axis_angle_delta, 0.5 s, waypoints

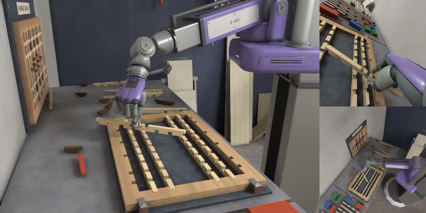R 506 438 877, -1 3 -100, 25 97 2, 0, tips 15 40 121, 16 63 122, 7 33 77, -8 29 68, -17 31 60. Base. Camera 399 1187 1202, 5 -94 -34, -100 -5 0

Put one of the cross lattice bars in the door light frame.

position: -6.7 4.3 -0.2; rotation: 0.04 0.04 1.00 21.5; gripper: 0.1; thumb: 0.0 0.6 -0.2; index: 0.1 -0.5 -0.1; middle: 0.0 0.0 -0.2; ring: 0.0 0.0 -0.1; little: 0.1 0.0 0.1
base: 0.0 0.0 0.0
